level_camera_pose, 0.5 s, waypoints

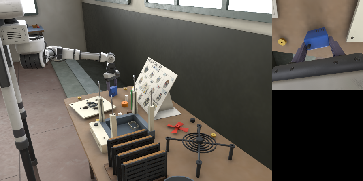R -187 664 1600, -1 100 0, -66 0 -75, 59. Base. Camera 725, -1 40 92, 100 2 0
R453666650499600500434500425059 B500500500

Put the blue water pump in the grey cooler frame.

R448652617499600501437500422048
